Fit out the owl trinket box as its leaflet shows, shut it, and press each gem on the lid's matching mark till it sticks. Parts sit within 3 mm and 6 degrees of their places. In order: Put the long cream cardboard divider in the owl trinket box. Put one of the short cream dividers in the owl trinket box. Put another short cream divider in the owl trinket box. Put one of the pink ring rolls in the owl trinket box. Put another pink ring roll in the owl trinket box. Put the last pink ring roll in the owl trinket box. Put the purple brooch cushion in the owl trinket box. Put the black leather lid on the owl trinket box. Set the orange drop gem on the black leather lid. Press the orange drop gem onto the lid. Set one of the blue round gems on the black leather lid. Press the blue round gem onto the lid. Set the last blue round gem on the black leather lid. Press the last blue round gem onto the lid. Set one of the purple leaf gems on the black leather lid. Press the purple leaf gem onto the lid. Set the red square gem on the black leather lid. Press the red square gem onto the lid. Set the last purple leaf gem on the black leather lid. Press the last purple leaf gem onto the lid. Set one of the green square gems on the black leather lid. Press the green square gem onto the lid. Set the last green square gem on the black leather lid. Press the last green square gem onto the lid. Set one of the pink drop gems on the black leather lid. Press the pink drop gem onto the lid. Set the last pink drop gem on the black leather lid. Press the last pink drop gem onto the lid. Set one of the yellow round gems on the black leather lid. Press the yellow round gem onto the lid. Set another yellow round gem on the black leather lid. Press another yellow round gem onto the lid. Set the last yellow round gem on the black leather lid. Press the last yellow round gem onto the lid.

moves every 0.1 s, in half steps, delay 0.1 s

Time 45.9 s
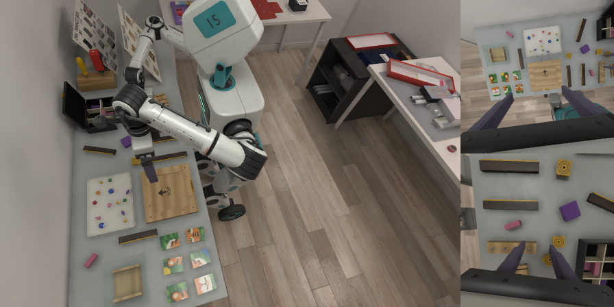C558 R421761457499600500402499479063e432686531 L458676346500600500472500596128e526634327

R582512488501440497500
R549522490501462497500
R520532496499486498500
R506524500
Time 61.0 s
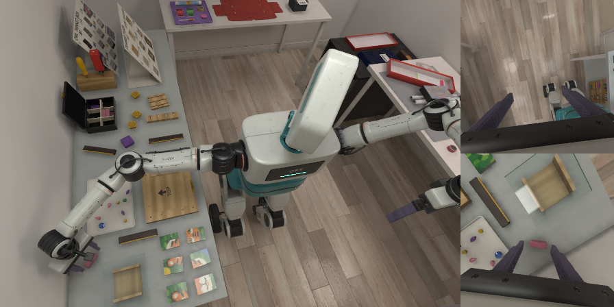C558 R396767288500600500456500410072e438694349 L660676310500600500403500477128e683634377

R496540495
R499534498
R498518501
R498506501
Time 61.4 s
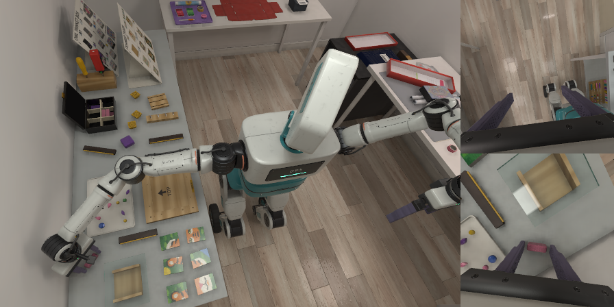C558 R395774287500600500456500410066e439694346 L659676310500600500403500477128e683634377

hold
hold
R500498500500500500481
hold
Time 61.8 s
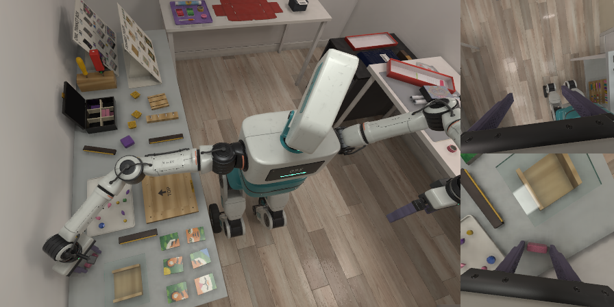C558 R395775287500600500456500410066e439694346 L659676310500600500403500477128e683634377

R500500500
hold
hold
hold
hold
R500500500500500500504
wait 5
R500480500
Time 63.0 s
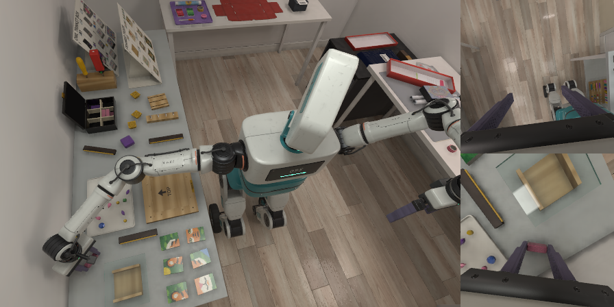C558 R395775287500600500456500410054e439694346 L660676310500600500403500477128e683634377

R500456500
R501432504500504500500
R506420515500512500500e498508522
R514436546502532499500
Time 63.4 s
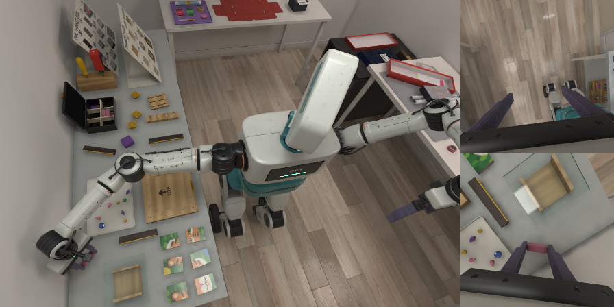C558 R395764287500600499454499411054e438694349 L659676310500600500403500477128e683634377

R522462573502556499500
R518482579502570499500
R513492568501574497500
R505496552501574497500e504512543
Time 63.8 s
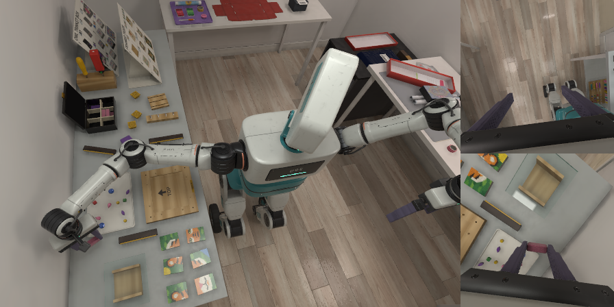C558 R399756302499600500421499439054e438697364 L660676310500600500403500477128e683634377

R497494537500574500500e503510529
R492494524500566500500e501506514
R491494514500556500500e502506506
R491496504500542500500
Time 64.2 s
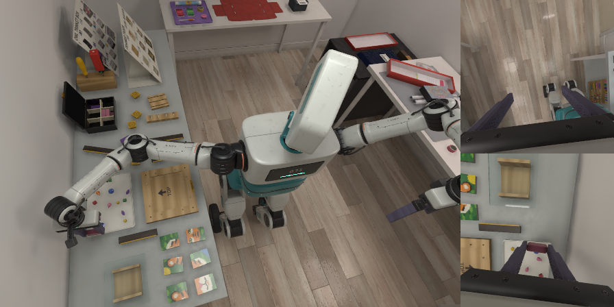C558 R398754309500600500401500486054e438699371 L660676310500600500403500477128e682634377

R492498501502528499500
R496498500500516500500
hold
hold
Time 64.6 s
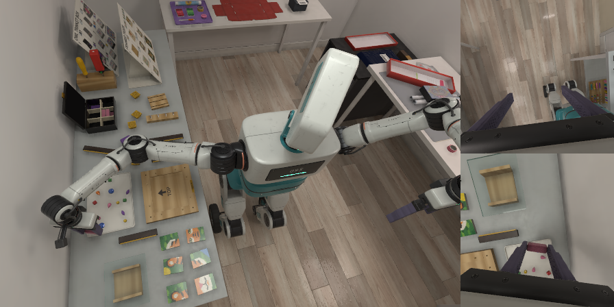C558 R397754309500600500400500506054e438699370 L660676310500600500403500477128e683634377

hold
B499500500
B495500499
B488500499
B480500498
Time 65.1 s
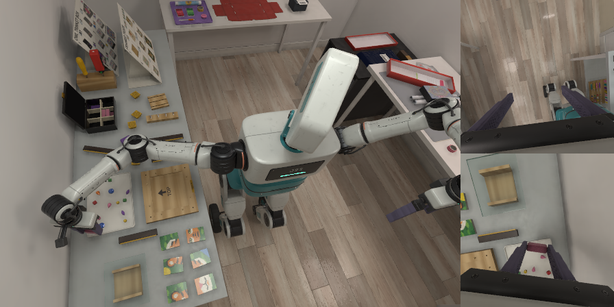C558 R396754310500600500400500505054e438699372 L659676311500600500403500478128e683634378

B471500497
B464500496
B457500496
B450500496
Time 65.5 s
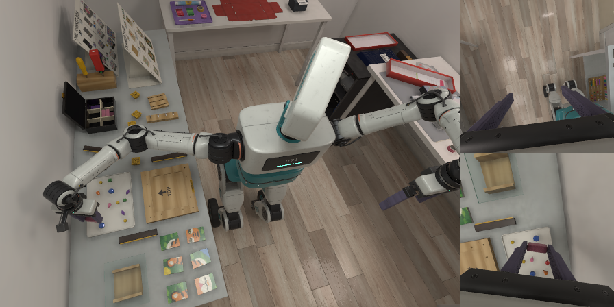C558 R393754323500600500400500506054e435699384 L656676321500600500402500478128e680634388

B444500495
B440501494
B436501494
B433500494
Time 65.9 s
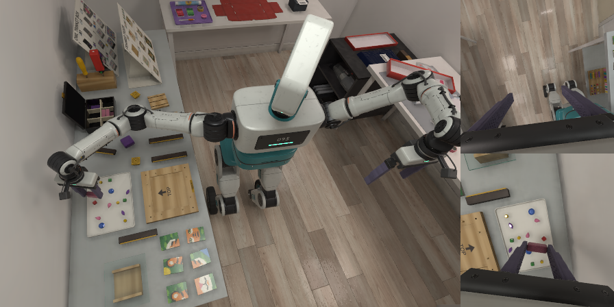C558 R387754349500600500400500508054e430699410 L650676344500600500402500480128e675633410

B432500493
B431501493
B431501493
B432500494
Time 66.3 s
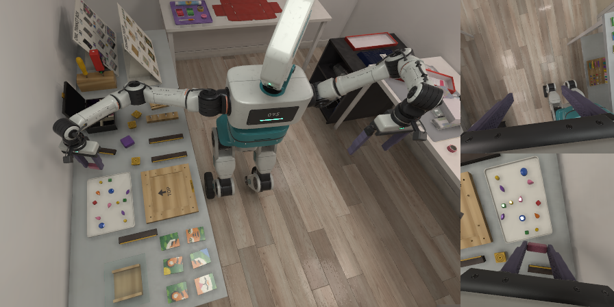C558 R380754383500600500400500510054e424699442 L642676372500600500402500482128e669633438

B435500494
B438500494
B442500494
B447500495
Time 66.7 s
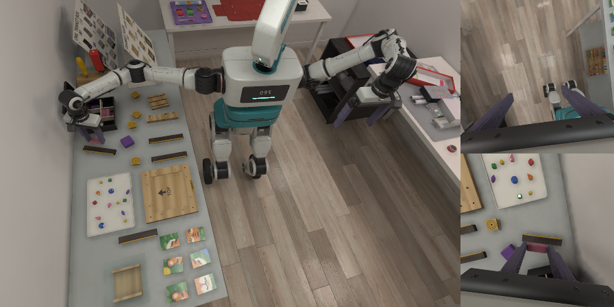C558 R373754415500600500401500512054e419699473 L635676399500600500401500484128e663633464

B454501495
B461501496
B467500497
B475500498
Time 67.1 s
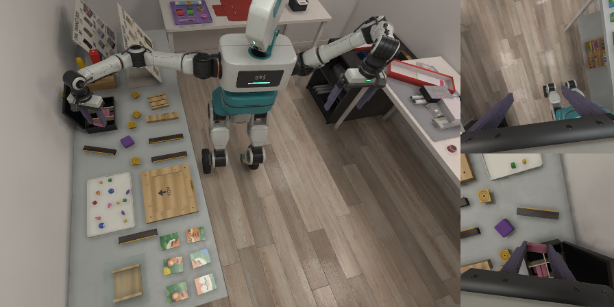C558 R369754438500600499401500513054e416699496 L631676419500600500401500485128e660633483

B483500498
B492500499
hold
hold
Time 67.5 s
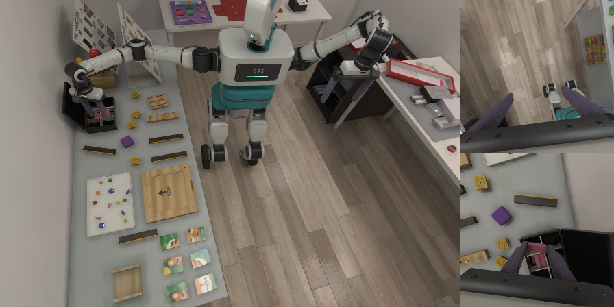C558 R367754447500600499401500514054e414699505 L629676426500600500401500486128e658634491

R500500500
hold
hold
hold
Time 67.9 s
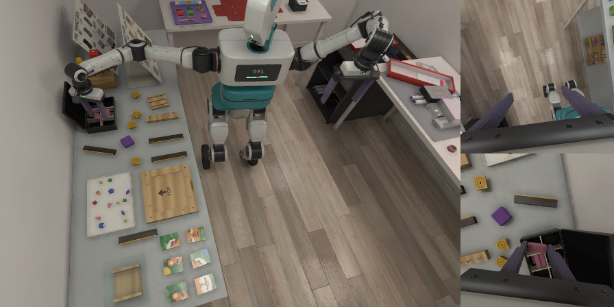C558 R368754447500600500401500514054e414699505 L630676426500600500401500486128e658634490

R501500502500502500500
R502500508500514500500
R503502519500528500500
R503504530500544500500
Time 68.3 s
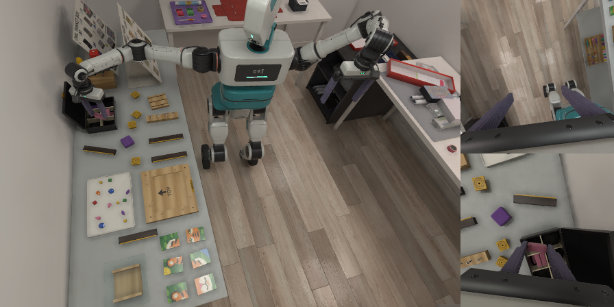C558 R368754448500600500402500518054e414699505 L629676426500600500401500486128e658634491

R505504538500556500500e508494534
R506504544499566498500e513498540
R508504547499572498500
R509508549502574499500e517492543
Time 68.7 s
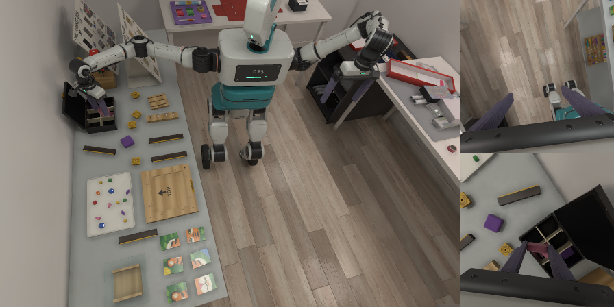C558 R369755456500600500417500556054e417699513 L629676426500600500401500486128e658633491

R508508547502572499500e516488541
R508508543500566500500e516498537
R504514536500556500500e514506529
R502526523500534500500e511512519
